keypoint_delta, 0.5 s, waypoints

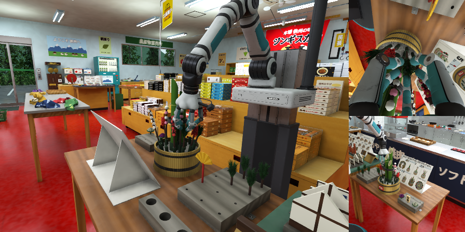R 53 212 774, -7 97 23, -99 -9 7, 36, tips 0 -24 146, 24 -8 146, 16 22 146, -16 21 146, -23 -7 146. Base. Camera 1190, 0 22 98, 100 -2 0

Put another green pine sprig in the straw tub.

R500512504485499499514502498t500525485i469513478m478470476r521473477l533511476 B500500500
